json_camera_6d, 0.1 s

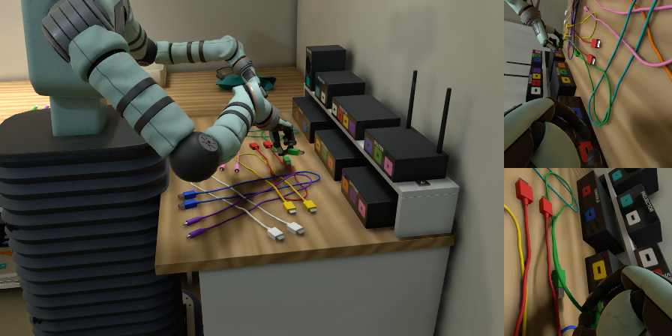R 94 -34 1201, 30 91 29, 60 -42 68, 0, tips 14 31 89, 16 44 91, 5 37 53. L 39 -219 1542, 52 69 50, -31 -39 86, 7, tips 14 -25 90, 15 -54 91, 5 -36 63. Base. Camera 531, -2 -90 -43
{"right": {"position": [0.094, -0.034, 1.201], "rotation": [-0.741, 0.028, 0.670, 0.601, -0.416, 0.682], "gripper": 0.000, "thumb": [0.014, 0.031, 0.089], "index": [0.016, 0.044, 0.091], "middle": [0.005, 0.037, 0.053]}, "left": {"position": [0.039, -0.219, 1.542], "rotation": [-0.794, 0.607, -0.012, -0.314, -0.394, 0.863], "gripper": 0.007, "thumb": [0.014, -0.025, 0.090], "index": [0.015, -0.054, 0.091], "middle": [0.005, -0.036, 0.063]}, "base": [0.000, 0.000, 0.000]}

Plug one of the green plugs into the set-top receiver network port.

{"right": {"position": [0.094, -0.027, 1.196], "rotation": [-0.883, 0.127, 0.452, 0.352, -0.460, 0.815], "gripper": 0.000, "thumb": [0.016, 0.044, 0.082], "index": [0.018, 0.031, 0.083], "middle": [0.005, 0.037, 0.052]}, "left": {"position": [0.039, -0.220, 1.542], "rotation": [-0.794, 0.608, -0.012, -0.315, -0.395, 0.863], "gripper": 0.007, "thumb": [0.014, -0.025, 0.090], "index": [0.015, -0.054, 0.092], "middle": [0.005, -0.036, 0.063]}, "base": [0.000, 0.000, 0.000]}
